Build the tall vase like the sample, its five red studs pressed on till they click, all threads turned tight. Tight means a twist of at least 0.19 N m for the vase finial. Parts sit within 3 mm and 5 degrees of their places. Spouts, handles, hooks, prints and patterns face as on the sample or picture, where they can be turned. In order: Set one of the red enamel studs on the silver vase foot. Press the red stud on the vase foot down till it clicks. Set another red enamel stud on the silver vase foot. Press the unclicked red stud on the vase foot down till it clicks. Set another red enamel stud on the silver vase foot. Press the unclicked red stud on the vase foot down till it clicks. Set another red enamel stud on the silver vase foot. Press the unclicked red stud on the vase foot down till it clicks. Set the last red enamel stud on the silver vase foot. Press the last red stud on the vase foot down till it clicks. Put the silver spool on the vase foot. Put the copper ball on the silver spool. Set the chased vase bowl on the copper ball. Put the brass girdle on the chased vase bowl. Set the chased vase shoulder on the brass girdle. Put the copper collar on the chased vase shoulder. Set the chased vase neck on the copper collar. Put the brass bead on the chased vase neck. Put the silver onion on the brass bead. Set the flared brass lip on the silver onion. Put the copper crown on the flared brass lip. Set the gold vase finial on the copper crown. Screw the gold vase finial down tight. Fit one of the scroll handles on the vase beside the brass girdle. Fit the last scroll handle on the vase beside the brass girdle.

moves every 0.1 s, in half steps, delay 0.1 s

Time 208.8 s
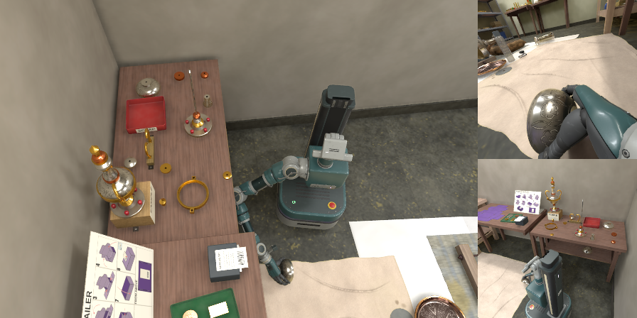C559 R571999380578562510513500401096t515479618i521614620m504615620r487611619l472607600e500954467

R533506512504502462500e537556520
R533506512504500464500e545560519
R533508512504500464500e553566523
R531508512504500464500t501514504m500494502e557562521
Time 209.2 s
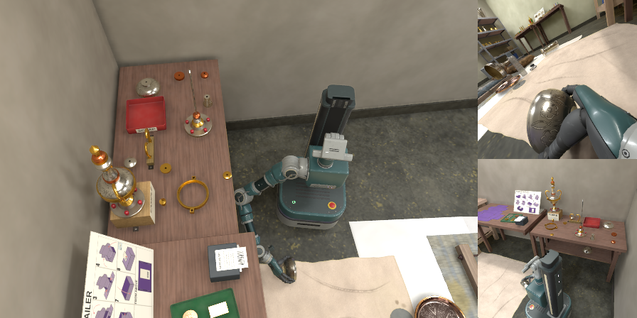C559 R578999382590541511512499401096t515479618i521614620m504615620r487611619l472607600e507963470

R527508512504500468500e553554517
R521504509503500476500e547542513
R512502505501500486500
hold
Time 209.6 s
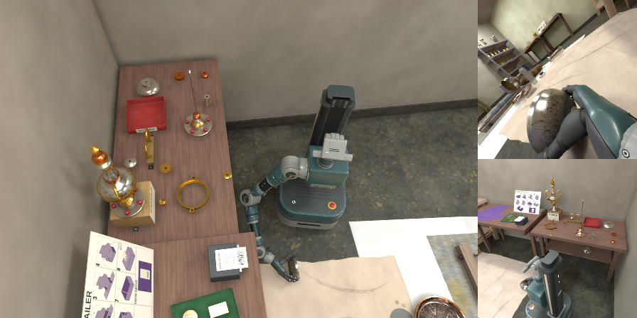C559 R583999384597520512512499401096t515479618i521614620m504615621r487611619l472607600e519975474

hold
hold
Ri499482505m500494501
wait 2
R500504500
R502508500
